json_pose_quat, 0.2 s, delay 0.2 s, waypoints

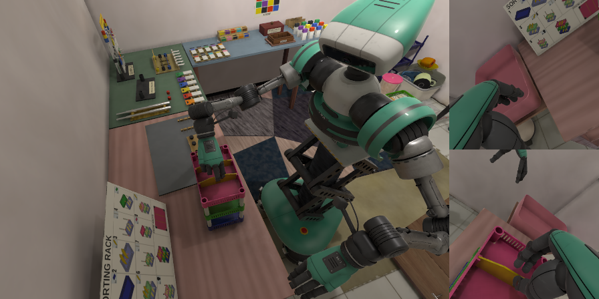R 558 51 263, 1 12 -99, 10 99 12, 10, tips 15 34 124, 25 58 126, 7 59 125, -10 42 56, -22 41 52. L 426 418 236, 0 -1 -100, -100 1 0, 96, tips 15 12 123, 21 -106 124, 4 -106 125, -13 -107 122, -28 -104 102. Base. Camera 668 486 907, -20 -62 -76, -94 35 -4
{"right": {"position": [0.558, 0.051, 0.263], "rotation": [0.002, 0.052, 0.997, 0.059], "gripper": 0.010, "thumb": [0.015, 0.034, 0.124], "index": [0.025, 0.058, 0.126], "middle": [0.007, 0.059, 0.125], "ring": [-0.010, 0.042, 0.056], "little": [-0.022, 0.041, 0.052]}, "left": {"position": [0.426, 0.418, 0.236], "rotation": [0.004, 0.705, -0.709, 0.001], "gripper": 0.096, "thumb": [0.015, 0.012, 0.123], "index": [0.021, -0.106, 0.124], "middle": [0.004, -0.106, 0.125], "ring": [-0.013, -0.107, 0.122], "little": [-0.028, -0.104, 0.102]}, "base": [0.000, 0.000, 0.000]}

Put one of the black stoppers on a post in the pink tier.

{"right": {"position": [0.557, 0.051, 0.274], "gripper": 0.020, "thumb": [0.015, 0.029, 0.124], "index": [0.025, 0.064, 0.125], "middle": [0.007, 0.064, 0.125], "ring": [-0.010, 0.040, 0.063], "little": [-0.022, 0.040, 0.057]}, "left": {"rotation": [0.000, 0.708, -0.706, 0.000]}}
